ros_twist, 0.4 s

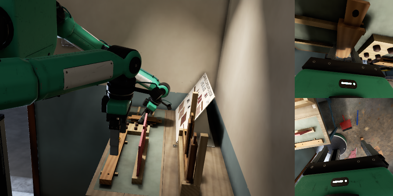R 480 -299 1138, 0 0 -100, 0 -100 0, 110. L 478 509 829, -50 0 -86, 0 -100 0, 44. Base. Camera 585 -981 1519, -5 93 -35, 99 8 7

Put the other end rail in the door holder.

right_twist: {linear: {x: 0.000, y: 0.000, z: 0.000}, angular: {x: 0.00, y: 0.00, z: 0.00}}
right_gripper: {position: 0.110}
left_twist: {linear: {x: 0.026, y: -0.033, z: 0.085}, angular: {x: -0.01, y: -0.30, z: 0.00}}
left_gripper: {position: 0.034}
cmd_vel: {linear: {x: 0.000, y: 0.000}, angular: {z: 0.000}}
